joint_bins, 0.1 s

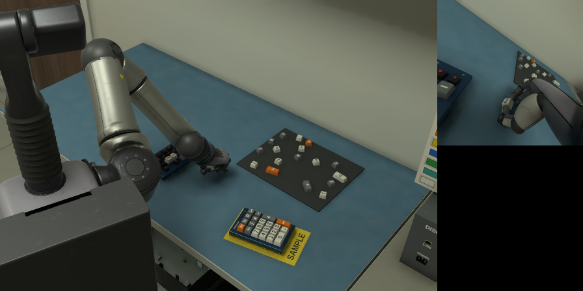R joints 120 4 -47 132 -17 33 88, 293 -457 815, 22 1 -98, 3 -100 -1, 6, tips 15 25 90, 15 51 92, 5 37 58, -8 35 52. Torso joints 723. Base. Camera -682 65 1787, 68 -38 -62, -48 -88 1

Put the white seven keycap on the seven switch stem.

127 138 129 130 129 148 128 10 128 128 128 128 128 128 128 128 128 128 128 128 128 128 128 128
